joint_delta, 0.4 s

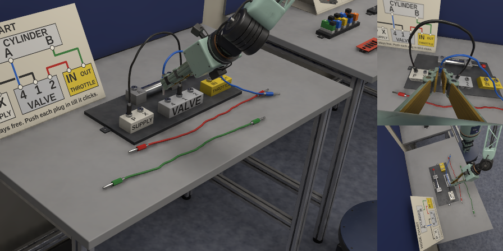R joints 20 49 92 -69 47 125, 822 -527 147, -2 -71 -70, -100 2 1, 11. Torso joints 155. Camera 1991 544 977, -65 -55 -52, -68 73 8

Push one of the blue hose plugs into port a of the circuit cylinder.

R566532443480474451489
